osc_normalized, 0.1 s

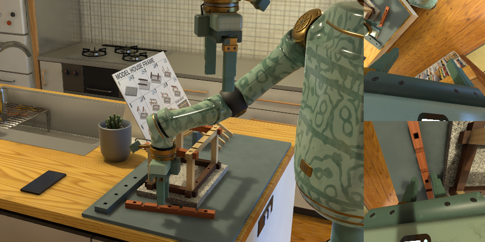R 448 -210 59, 1 -1 -100, -41 -91 0, 31. L 399 116 482, 0 0 -100, 0 100 0, 110. Base. Camera 662 1005 732, -20 -92 -34, -98 21 1

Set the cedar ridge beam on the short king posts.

[-0.024, 0.008, -0.040, 0.012, 0.016, -0.014, 0.44, 0.000, 0.000, 0.000, 0.000, 0.000, 0.000, -1.00, 0.000, 0.000, 0.000]
